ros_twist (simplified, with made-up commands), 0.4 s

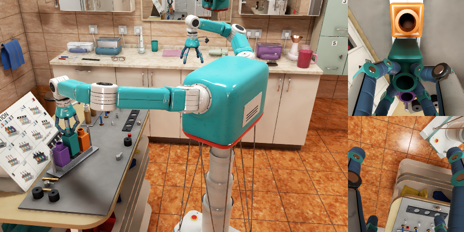R 390 -299 320, 0 0 -100, 0 100 0, 126, tips 0 -73 123, 72 0 123, 0 72 123, -72 0 123. L 509 507 176, -1 0 -100, -60 -80 0, 23, tips 0 16 123, 18 0 122, 0 -20 123, -19 0 123. Base. Camera -556 1188 868, 52 -72 -47, -81 -59 0

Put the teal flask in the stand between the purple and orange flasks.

right_twist: {linear: {x: 0.000, y: 0.000, z: 0.000}, angular: {x: 0.00, y: 0.00, z: 0.00}}
right_gripper: {position: 0.126}
right_thumb: {thumb_x: 0.000, thumb_y: 0.000, thumb_z: 0.000}
right_index: {index_x: 0.000, index_y: 0.000, index_z: 0.000}
right_middle: {middle_x: 0.000, middle_y: 0.000, middle_z: 0.000}
right_ring: {ring_x: 0.000, ring_y: 0.000, ring_z: 0.000}
left_twist: {linear: {x: -0.002, y: 0.001, z: -0.004}, angular: {x: 0.00, y: 0.00, z: 0.00}}
left_gripper: {position: 0.008}
left_thumb: {thumb_x: 0.000, thumb_y: 0.000, thumb_z: 0.000}
left_index: {index_x: 0.000, index_y: 0.000, index_z: 0.000}
left_middle: {middle_x: 0.000, middle_y: 0.000, middle_z: 0.000}
left_ring: {ring_x: 0.000, ring_y: 0.000, ring_z: 0.000}
cmd_vel: {linear: {x: 0.000, y: 0.000}, angular: {z: 0.000}}
